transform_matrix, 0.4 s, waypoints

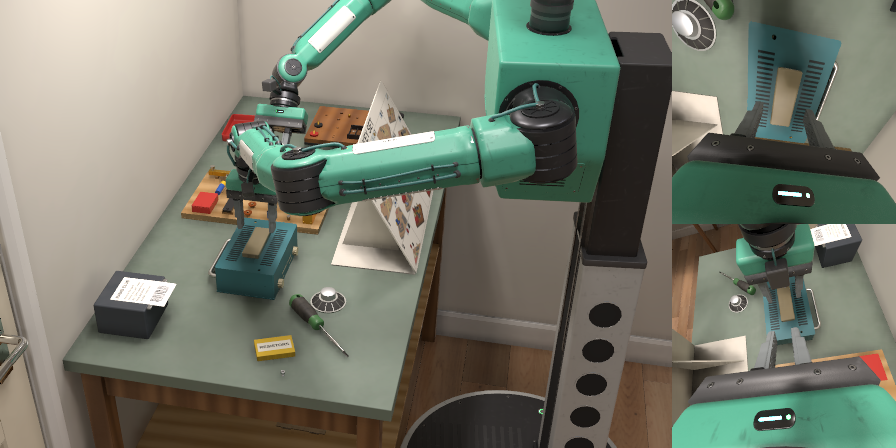R 598 -163 206, 9 70 -71, 99 -12 0, 22. L 619 -31 120, 0 0 -100, 99 -12 0, 60. Base. Camera 278 1639 1245, 8 -83 -55, -99 -10 0
right matrix: 0.087 0.992 0.088 0.598 0.702 -0.123 0.702 -0.163 0.707 0.001 -0.707 0.206; gripper: 0.022
left matrix: 0.124 0.992 -0.001 0.619 0.992 -0.124 -0.002 -0.031 -0.002 -0.001 -1.000 0.120; gripper: 0.060
base: 0.000 0.000 0.000

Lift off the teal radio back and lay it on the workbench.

right matrix: 0.085 0.993 0.087 0.598 0.702 -0.122 0.701 -0.162 0.707 0.002 -0.707 0.206
left matrix: 0.124 0.992 -0.001 0.620 0.992 -0.124 -0.003 -0.030 -0.003 0.000 -1.000 0.080
